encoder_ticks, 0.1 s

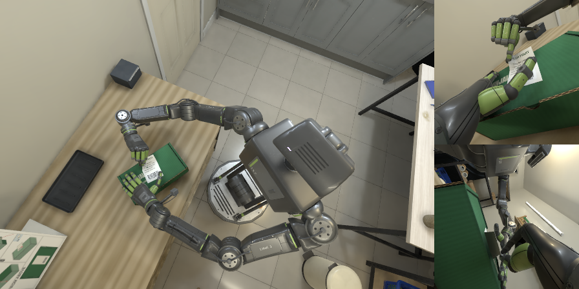R joints 33 47 -9 60 130 -101 -121, 481 -331 979, 42 72 -55, -42 69 59, 0, tips 15 36 124, 18 45 122, 6 45 63, -10 43 56, -22 42 51. L joints 69 -7 -81 53 88 -35 -21, 521 -242 900, 2 -30 -95, -33 90 -29, 82, tips 113 -53 47, 27 -144 96, 5 -156 99, -17 -146 96, -40 -123 85. Torso joints 433. Base. Camera 362 -26 1885, -23 -23 -94, -86 51 9
2423,2583,1951,2736,3525,894,666,0,15,36,124,18,45,122,6,45,63,-10,43,56,-22,42,51,2833,1963,1123,2649,3051,1646,1806,82,113,-53,47,27,-144,96,5,-156,99,-17,-146,96,-40,-123,85,433,0,0,2048

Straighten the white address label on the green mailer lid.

2421,2587,1955,2747,3529,901,675,1,22,68,108,22,27,111,6,45,63,-10,43,56,-22,42,51,2838,1940,1114,2606,3061,1605,1803,67,113,-53,48,27,-143,97,4,-146,110,-18,-138,105,-40,-122,85,433,0,0,2048
